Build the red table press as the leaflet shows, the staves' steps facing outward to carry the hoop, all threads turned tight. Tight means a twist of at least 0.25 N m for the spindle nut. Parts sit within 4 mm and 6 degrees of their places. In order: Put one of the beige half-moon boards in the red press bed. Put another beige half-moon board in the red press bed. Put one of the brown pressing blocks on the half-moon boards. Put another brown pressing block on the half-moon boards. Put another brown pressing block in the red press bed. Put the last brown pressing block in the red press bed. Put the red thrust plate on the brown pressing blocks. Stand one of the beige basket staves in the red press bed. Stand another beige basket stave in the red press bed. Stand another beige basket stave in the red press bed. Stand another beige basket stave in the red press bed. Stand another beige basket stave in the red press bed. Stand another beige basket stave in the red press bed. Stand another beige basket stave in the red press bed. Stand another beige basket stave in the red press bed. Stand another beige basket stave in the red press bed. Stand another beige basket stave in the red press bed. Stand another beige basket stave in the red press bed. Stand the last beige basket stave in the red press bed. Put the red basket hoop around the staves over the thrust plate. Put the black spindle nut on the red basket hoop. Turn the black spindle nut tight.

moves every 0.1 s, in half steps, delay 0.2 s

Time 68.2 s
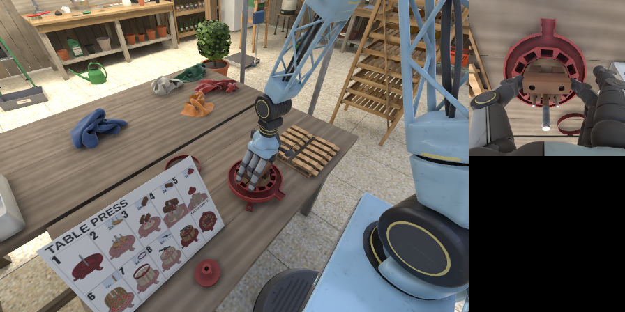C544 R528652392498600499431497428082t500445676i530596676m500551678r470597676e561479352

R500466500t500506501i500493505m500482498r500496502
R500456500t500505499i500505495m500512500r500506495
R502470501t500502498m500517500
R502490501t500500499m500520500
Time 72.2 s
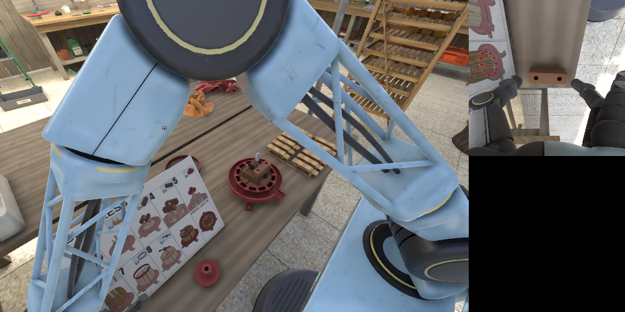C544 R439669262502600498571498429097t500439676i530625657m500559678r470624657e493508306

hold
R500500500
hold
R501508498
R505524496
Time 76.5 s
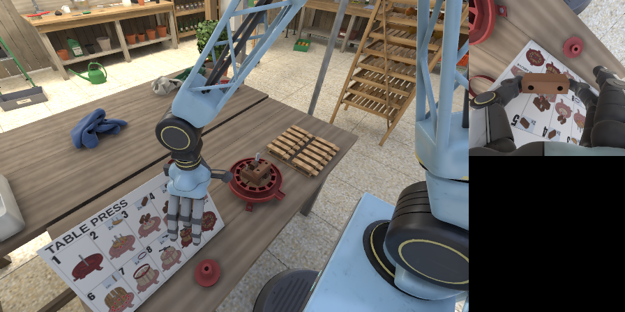C544 R478629342499600499475499403078t500445676i530595676m500547678r470595676e552471326

R555478611501532498500
R556484612501528498500
R554490613501526498500
R556494612501524498500
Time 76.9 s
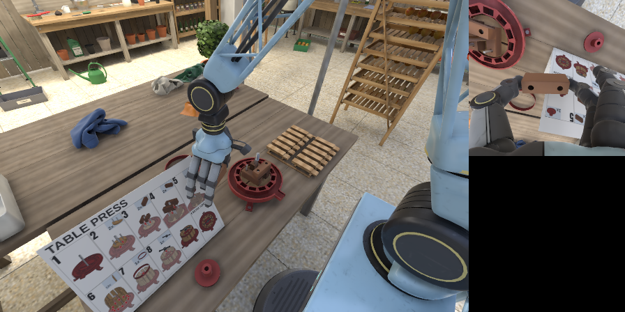C544 R491624366499600499450498413078t500445676i530595676m500547678r470595676e560470330

R560506610500520500500
R567520602500516500500
R574542581500514500500
R574558556502510501500
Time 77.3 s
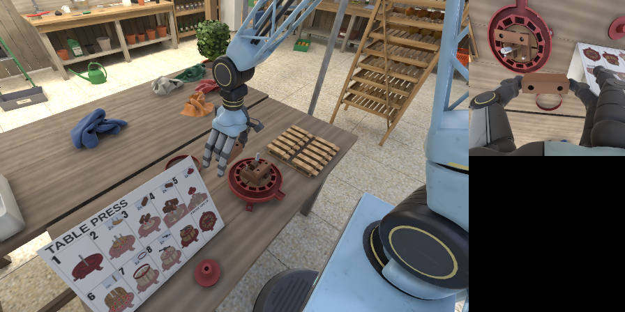C544 R503624391499600498437498423078t500445676i530595676m500547678r470595676e563472339

R560560527502506501500e497516535
R542554507
R520542497
R505528498
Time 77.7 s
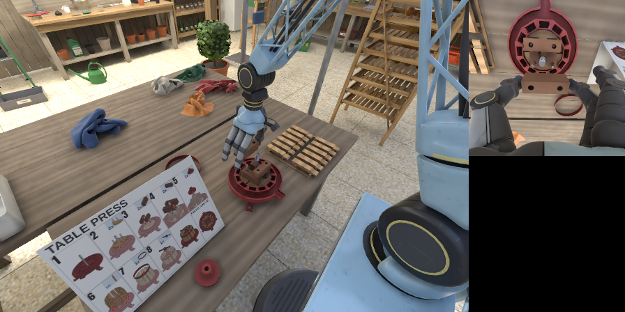C544 R518636401498600498431497427078t500445676i530595676m500547678r470595676e563476348

R501516498
R499508497
hold
hold
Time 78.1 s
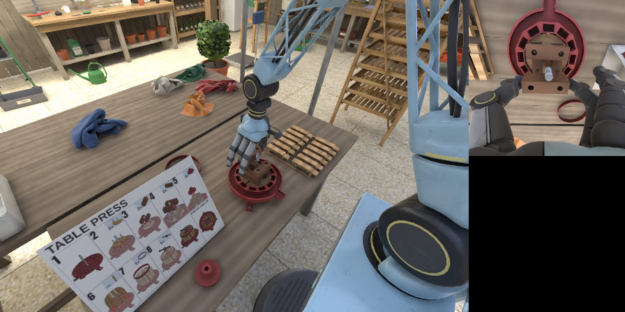C544 R519642401498600498432497427078t500445676i530595676m500547678r470595676e562478351

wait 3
R499500497
R498502495499502502500
R498506495
R499508497
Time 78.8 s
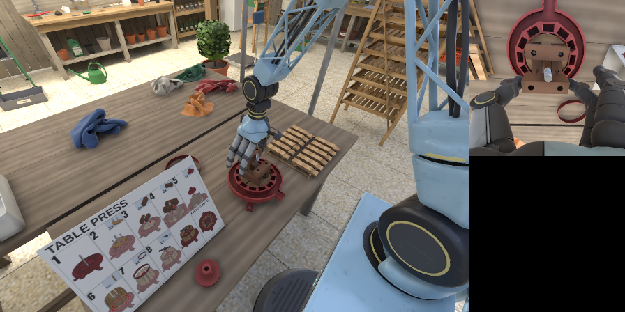C544 R519642401498600498431497427078t500445676i530595676m500547678r470595676e562478351

R498510499
R500508500
R500510500
R500512500
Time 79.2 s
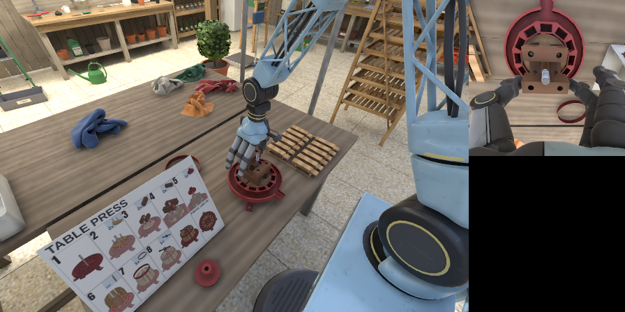C544 R519644400497600498431497428078t500445676i530595676m500547678r470595676e561478352

R500516500
R500520500
R500520500
R500518500
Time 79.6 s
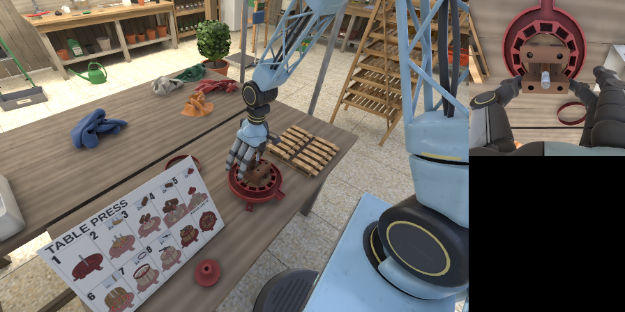C544 R519647400497600498431497428078t500445676i530595676m500547678r470595676e560480355

R500516500
R500514500
R500508500
hold
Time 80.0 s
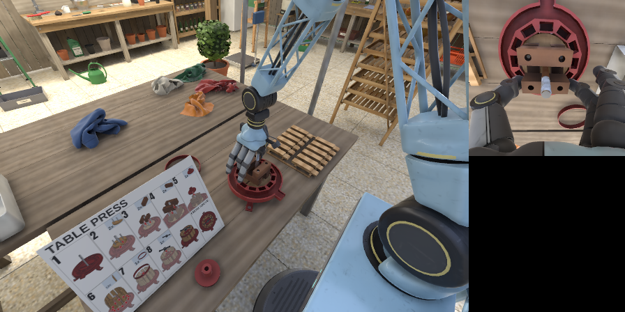C544 R519651400497600498431497428078t500445676i530595676m500547678r470595676e558482357

hold
Rt500510499m500486498
R500498500t500503500m500495500
Rt500499500m500501500
hold
Rt500499500
hold
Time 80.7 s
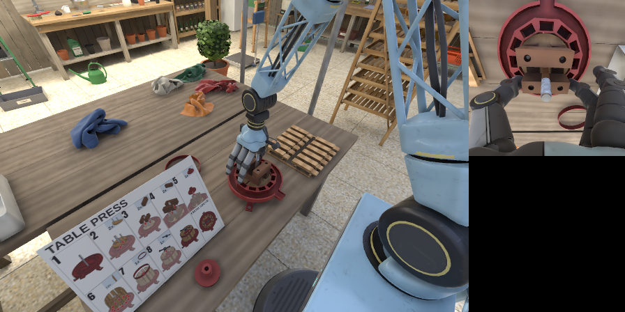C544 R519652400497600498431497428082t500444676i530595676m500549678r470595676e558482357

R500492500
R500480500
R501464498
R501456498
R500470500t500501500
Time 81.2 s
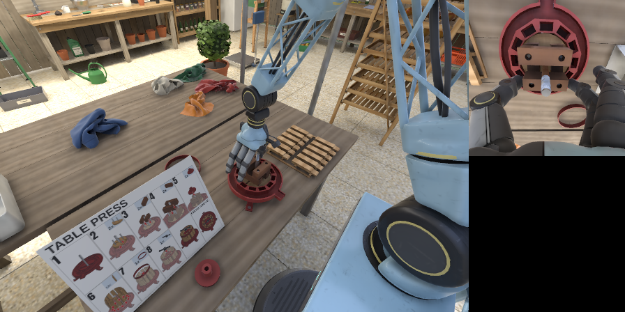C544 R519647400497600498431497428083t500443676i530595676m500549678r470595676e560480354

Rt500497500i500509496m500501500r500509496
Rt500493500i500517491m500505500r500519490
Rt500491500i500517490m500509500r500520488
R499498497t500488499i500522484m500497500r500521485
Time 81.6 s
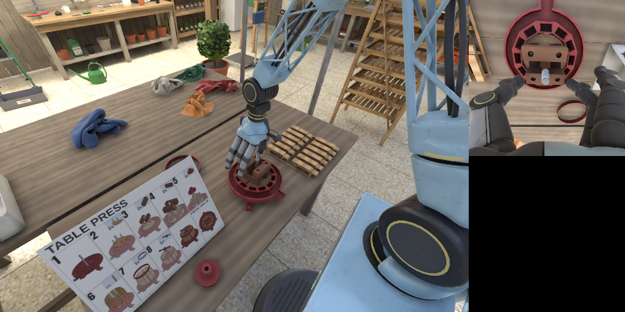C544 R518644400497600498431497428085t500441676i530603672m500550678r470604672e562478352

R490484497498498499500t500495500i500516488m500491500
R476466489t500502500m500488500
R455444470497498496500t500508500m500489500
R436434446494498494500t500511500m500489500
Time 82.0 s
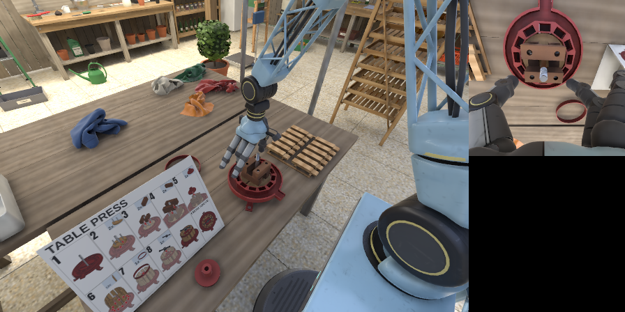C544 R516640399498600497432496427090t500432676i530624657m500545678r470624658e562477350

R430452417492498493500t500512500m500490500
R436478393492498493500t500512500m500495500
R444498379494498494500t500511500m500497500
R451510376494498494500t500511500
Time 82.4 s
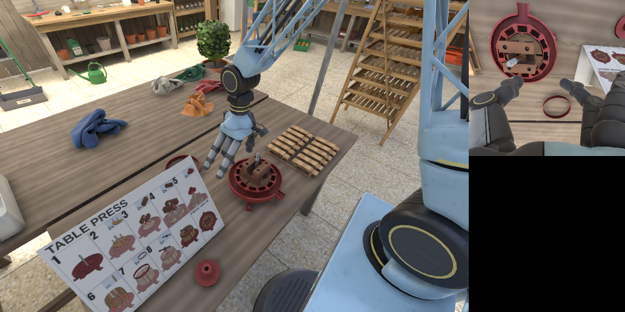C544 R502630382502600493433496426066t500445676i530625657m500534678r470624657e559473338

R460520374493500496500t500511500
R468528374495500497500t500512500m500499500
R479542378495498497500t500503500
R484558381t500503499i500499501m500493499r500499501
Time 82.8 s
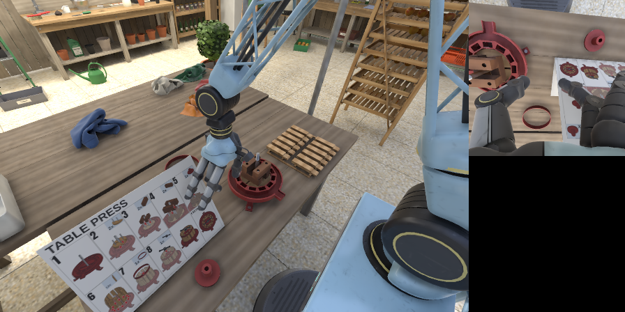C544 R494634354506599490433497426052t500458676i530625657m500533678r470624657e552473331

R479568387t500502500i500499500m500499500r500500499
R468568390t500505500m500501500
R460568392t500505500i500501499r500501499
R460570400497500501500t500502499i500503497m500497499r500501500e411542475
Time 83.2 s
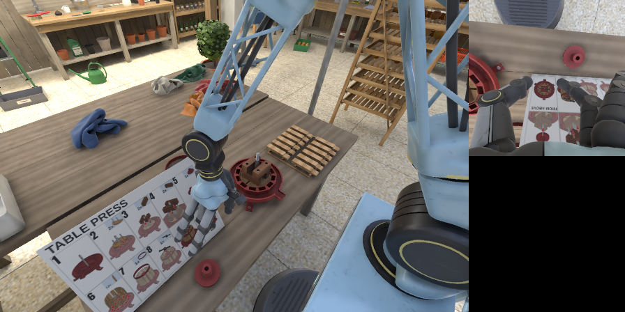C544 R488647329508599489433497426046t500461676i530621660m500531678r470623658e538477329

R467566420t500505499i500501499m500490498r500497503
R477560443t500502500i500505496m500501500r500499500
R488546473i500505496r500501499
R496532491
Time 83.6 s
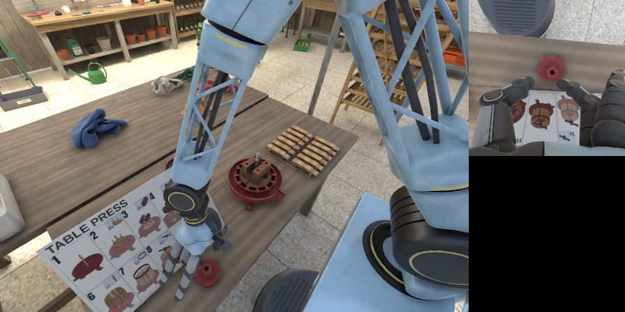C544 R481662311508599488433497426037t500466675i530620661m500526677r470621661e520487324

R500518500m500503501
hold
R502502501
hold
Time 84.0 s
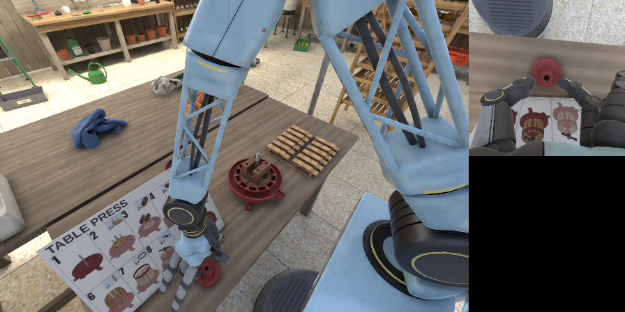C544 R481667310508599488433496426044t500466676i530625657m500532678r470623658e516490324

R500500500
hold
R500502500
R502518497
R503534495
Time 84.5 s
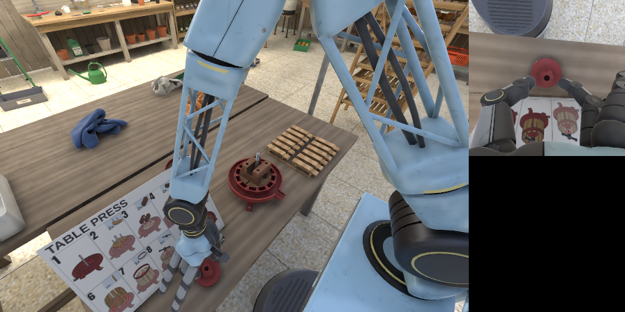C544 R481667309507599487433496426044t500466676i530625657m500533678r470623658e516490324

R502538497
R500534500
R500520500
hold
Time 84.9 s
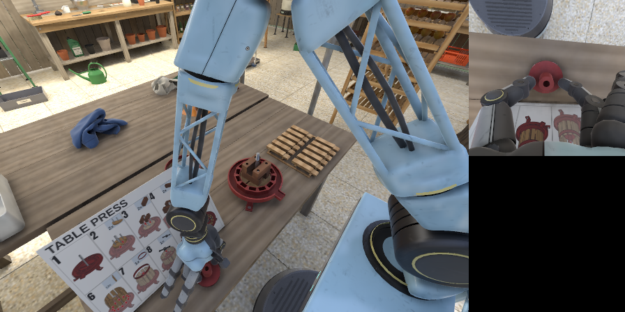C544 R481675309508599487433496426044t500466676i530625657m500533678r470623658e509496325

hold
hold
hold
hold
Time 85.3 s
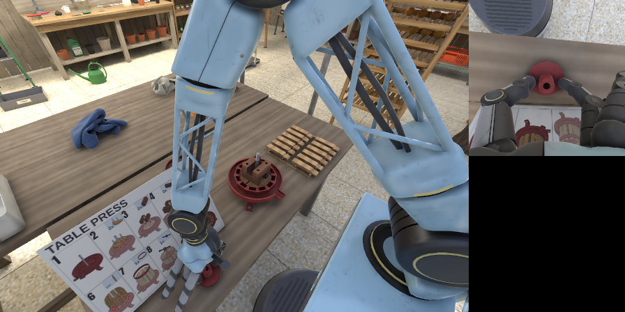C544 R481675309507599487433496426044t500466676i530625657m500533678r470623658e509496325

hold
Rt500503500m500496500r500501499
Rt500507500m500493500
Rt500510500m500490500
Rt500504500m500497500r500502498
Rt500504499i500498501m500494498r500501499
Rt500507498i500495504m500489496r500498502
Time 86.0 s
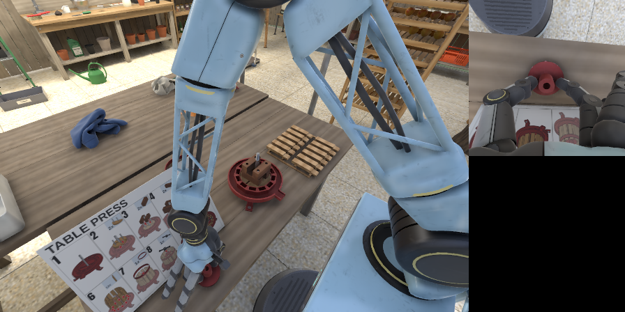C544 R481675309507599487433496426029t500472676i530625657m500525678r470623659e509496325

Rt500511496i500493506m500483494r500494505
Ri500492506r500492507
Rt500511497i500492506r500491506
Ri500492506m500485495r500493505
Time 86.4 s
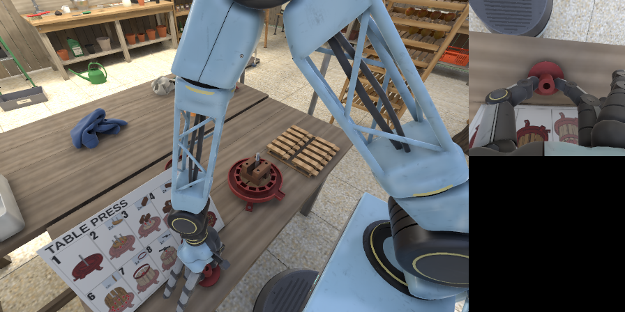C544 R481676309507599487433496426025t500474675i530616664m500522677r470615666e509496325

R500490500i500492505r500493505
R501474503i500492505r500492505
R509452517i500492505r500495503
R523428541i500492505r500499500
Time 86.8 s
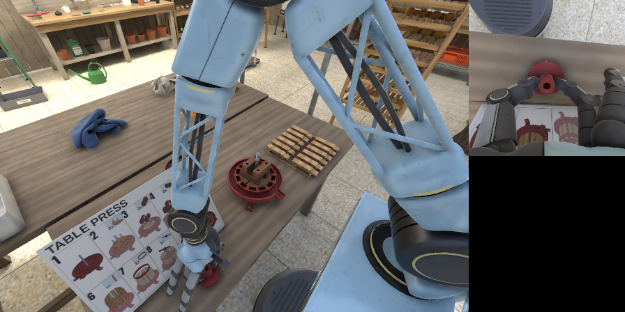C544 R481673309507599487433496426025t500474675i530608669m500522677r470607671e511495325

R537420565i500492504m500484494r500498501
R547422584500502500500
R550430595i500495502r500495502
R550434599498502499500
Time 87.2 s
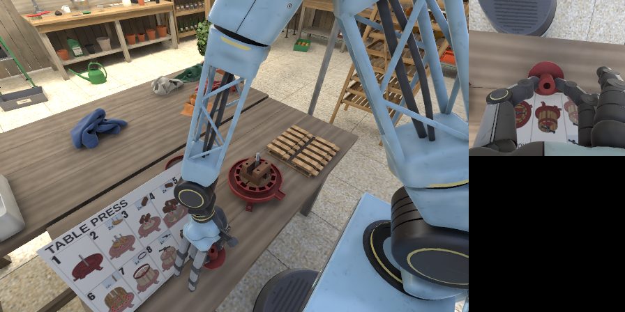C544 R490656324507599488433495426024t500475675i530598675m500522677r470603673e529483330

R550440604i500497501r500497501
R549442605r500495502
R547442604501502498500e564476500
R545438603
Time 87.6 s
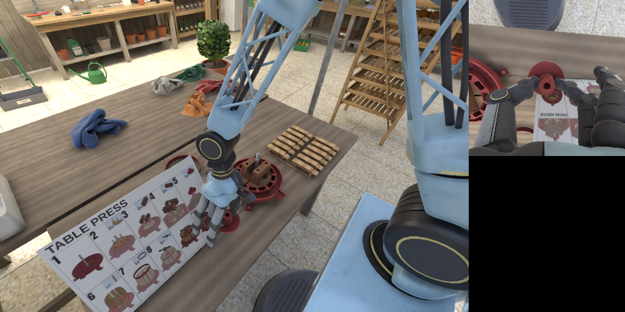C544 R499644344506599487432494426024t500475675i530595676m500522677r470598675e549475335

R545436603
R549438605
R549444605501502498500
R549448605
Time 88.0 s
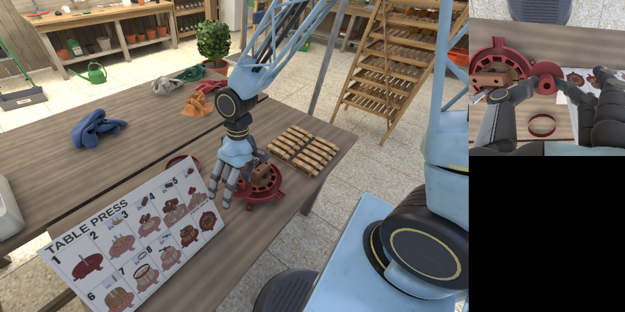C544 R509631367506599487432495427024t500475676i530594676m500522677r470595676e562471334

R550456604
R546466597
R536480578
R525496553
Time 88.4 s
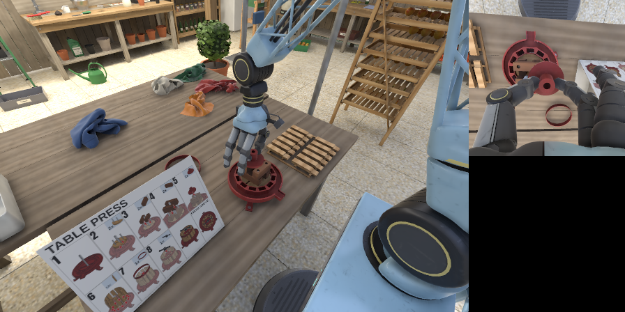C544 R520622389506599486431494428024t500475676i530594676m500522677r470595676e568470337

R514510528
R504518509
R500516500
R498508499
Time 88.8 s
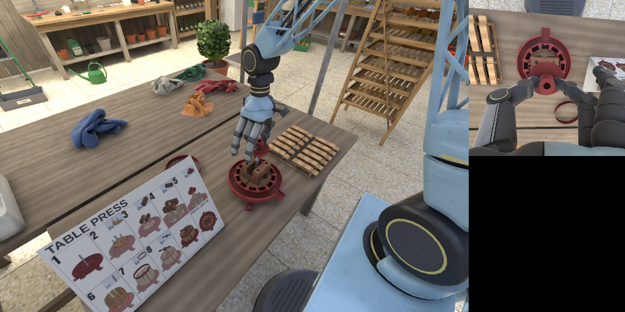C544 R524623397507599486431495428024t500475676i530594676m500522677r470595676e568472342

R500502500
hold
hold
hold
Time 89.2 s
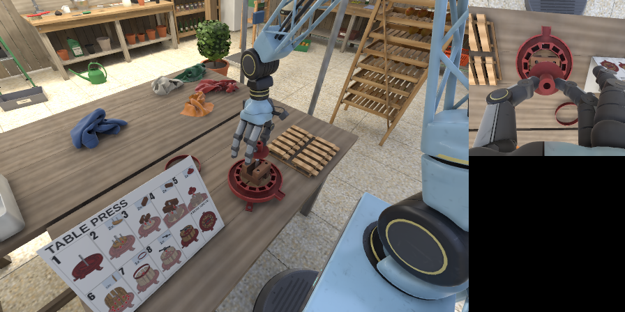C544 R524625397507599487431495428024t500475676i530594676m500522677r470595676e568473343

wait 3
R499502497
R500506496
R502508497
R501508498
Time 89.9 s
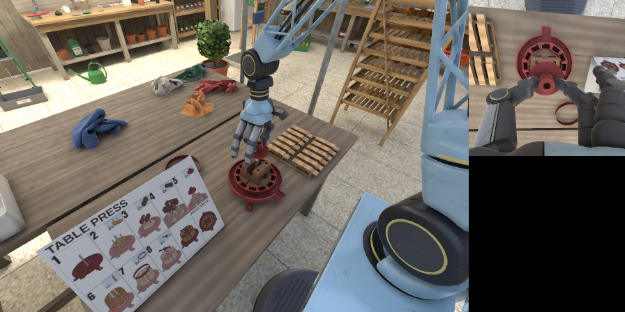C544 R523626397507599487431495428024t500475675i530594676m500522677r470595676e567473343

R500508500
R500510500
R500518500
R500526500
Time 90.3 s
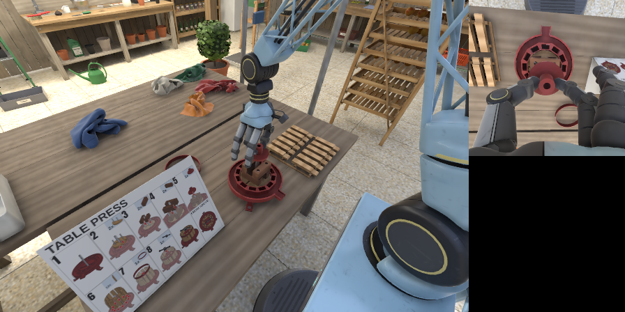C544 R524628396507599487431495428024t500475676i530594676m500522677r470595676e567474345

R500532500
R500534500
R500530500
R500526500
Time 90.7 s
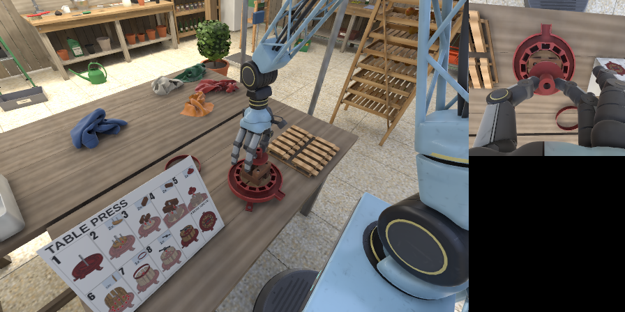C544 R524635396507599487431495428024t500475676i530594676m500522677r470595676e564476350

R501520498
R500512500
hold
hold
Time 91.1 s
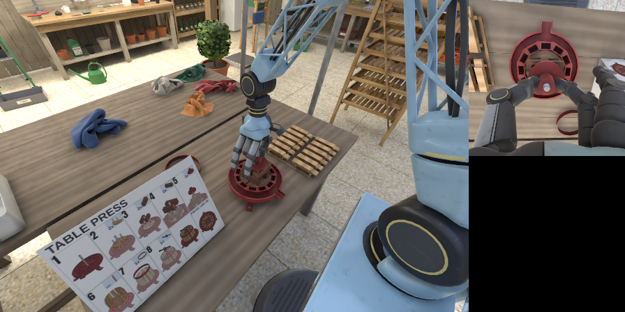C544 R524640396507599487431495428024t500475676i530594676m500522677r470595676e562479353

hold
R501500498t500508497m500488496
Rt500503499m500496499
Rt500499500m500501500
R500498500
Rt500499500
R500498500t500499500m500501500
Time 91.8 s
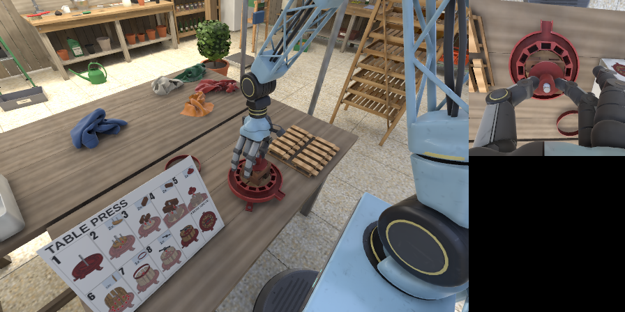C544 R524640396507599487431495428028t500473676i530594676m500524678r470595676e563478353

R500490500t500497500i500502499m500503500r500502499
R500478500t500493500i500511494m500507500r500511494
R500460500t500494500i500517491r500517491
R500450500t500496500i500522487r500517490
R500466500i500517489r500515490
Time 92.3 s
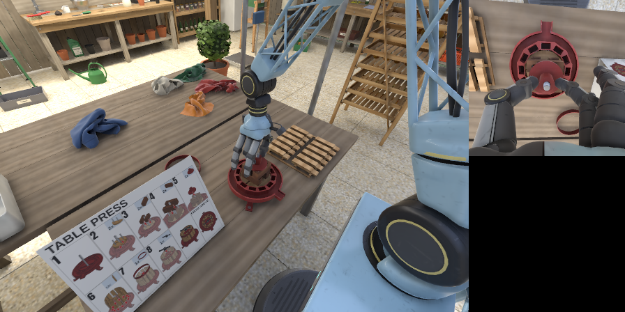C544 R524637396507599487431495428037t500469676i530600673m500529678r470601673e564476349

Ri500512491r500513490
Ri500507494
R500500500r500506495
R501498498500502500500t500502500i500503498m500499500
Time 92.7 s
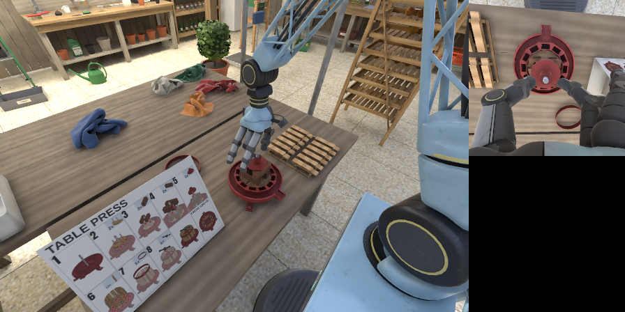C544 R524631396507599487431495428042t500466676i530621660m500531678r470620660e566475347

R499498502502518501500t500501500
R498498508503538502500t500505499i500498502m500493499r500498502
R500498516510562503500t500502500i500499500m500498500r500501500
R502500524517580503500t500503499i500499501m500496499r500499500
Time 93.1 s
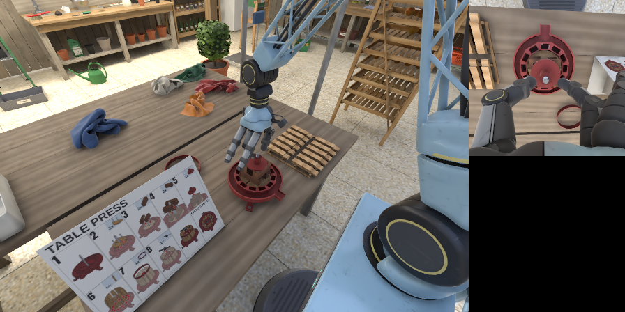C544 R523631397505599487425496435040t500467676i530625657m500531678r470624657e566474346

R513508535518590501500t500500501i500502498m500501501r500501499
R523516545513594498500r500502498
R531522554508596498500
R537526557505598498500
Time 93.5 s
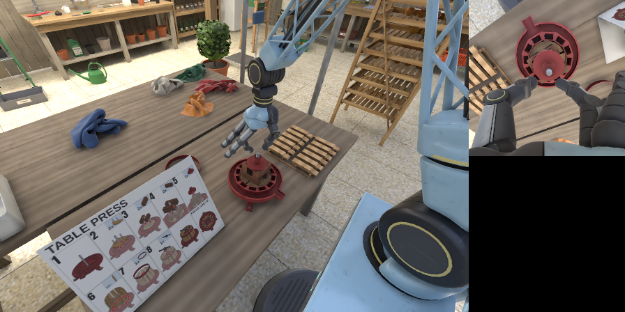C544 R525632403499600497400499490035t500469676i530624657m500528678r470622660e563474344

R541530558503598499500
R544534561501598498500e462528536
R549538564501598498500
R553542564503598499500
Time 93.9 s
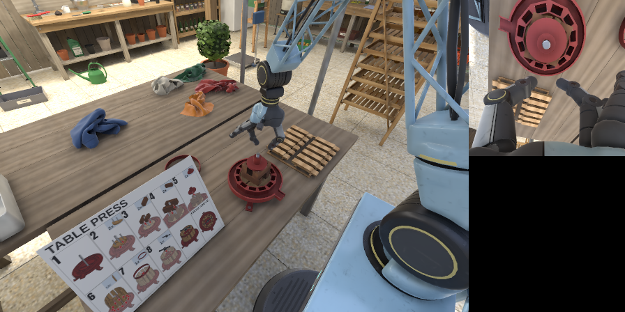C544 R533638416499600499421500561036t500469676i530625657m500529678r470623658e556479350

R558548565503598499500
R559550563503598499500
R555548554504598500500
R551544545505598498500
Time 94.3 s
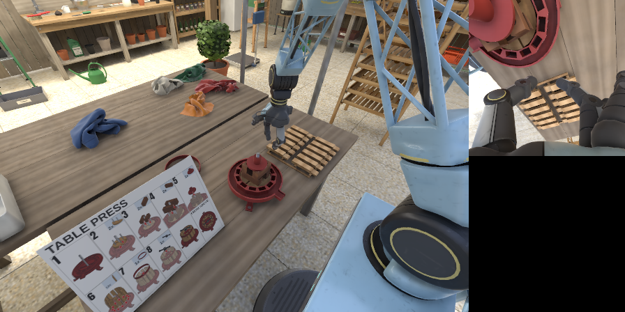C544 R545648430500600499484501599036t500469676i530625657m500529678r470623658e549488362

R544542536505598498500
R536544530505596498500
R529546521504580497500
R520546514504558497500
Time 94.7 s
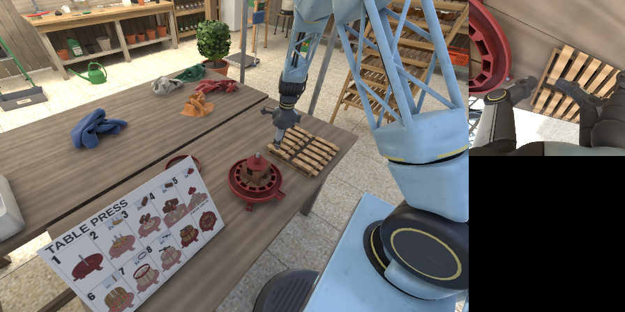C544 R555658440501600502556498583036t500469676i530625657m500529678r470623658e542498370

R510542506504532497500
R504532500
R500518500
R500508500
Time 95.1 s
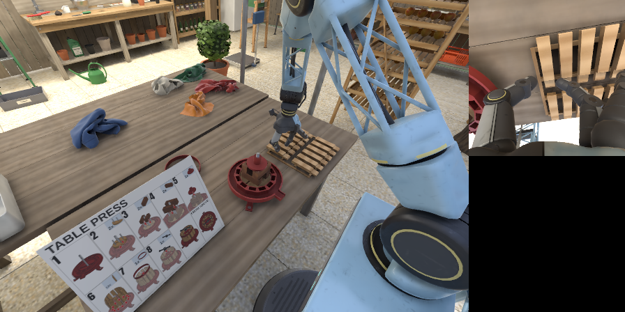C544 R559668443504600502583496556036t500469676i530625657m500529678r470623658e537506375

R500504500500500500500
hold
hold
hold
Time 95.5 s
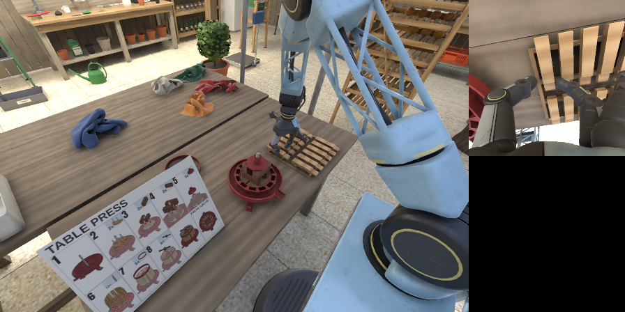C544 R559670443504600502583496556036t500469676i530625657m500529678r470623658e537507376

R500512496e494510503
R500526496
R499526497
R499514497
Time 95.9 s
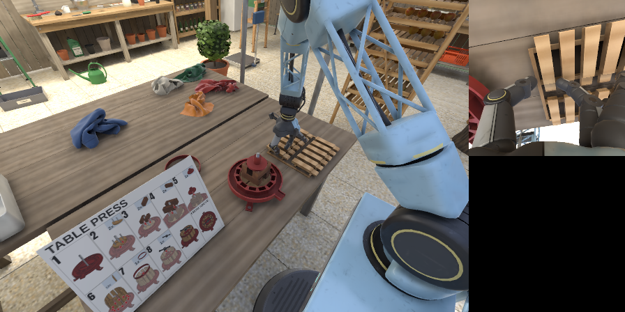C544 R559673442504600503583496556036t500469676i530625657m500529678r470623658e536509377

R495506493
R491502488
R489500487
R490500490
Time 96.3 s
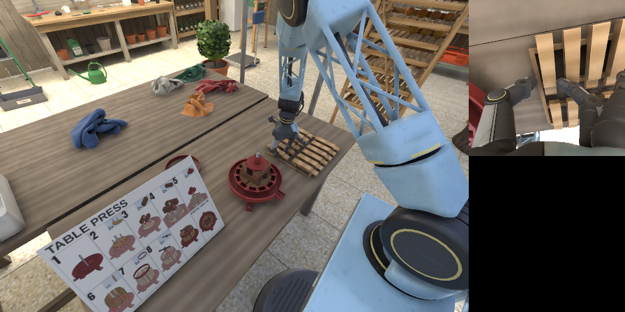C544 R558674441504600502583496556036t500469676i530625657m500529678r470623658e536509377

R495506497
R502510501
R503512502
R502512501
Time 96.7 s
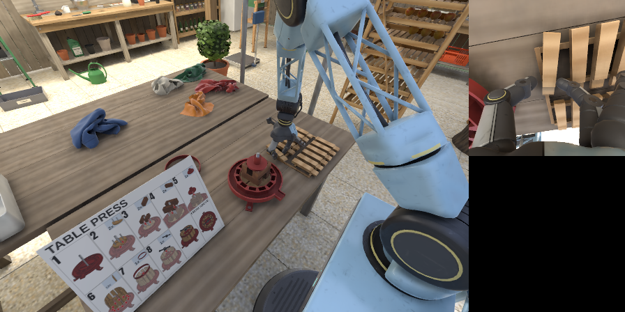C544 R557676440504600503583495556036t500469676i530625657m500529678r470623658e535510377

R499508502
hold
hold
hold
